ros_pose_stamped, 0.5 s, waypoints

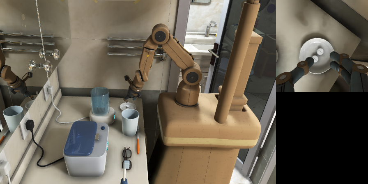R 329 -132 923, 21 -47 -86, -77 -62 15, 27, tips 0 -21 122, 10 20 123, -10 20 123. Camera 352 974 1608, -5 -86 -50, -100 3 5
pose: {position: {x: 0.3293, y: -0.1319, z: 0.9234}, orientation: {x: 0.878, y: -0.398, z: 0.200, w: 0.177}}
gripper: {position: 0.0270}
thumb: {thumb_x: 0.0000, thumb_y: -0.0212, thumb_z: 0.1219}
index: {index_x: 0.0097, index_y: 0.0202, index_z: 0.1227}
middle: {middle_x: -0.0097, middle_y: 0.0202, middle_z: 0.1227}

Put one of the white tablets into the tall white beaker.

pose: {position: {x: 0.3418, y: -0.1493, z: 0.8897}, orientation: {x: 0.835, y: -0.380, z: 0.299, w: 0.264}}
gripper: {position: 0.0267}
thumb: {thumb_x: 0.0000, thumb_y: -0.0211, thumb_z: 0.1217}
index: {index_x: 0.0097, index_y: 0.0205, index_z: 0.1227}
middle: {middle_x: -0.0097, middle_y: 0.0205, middle_z: 0.1227}
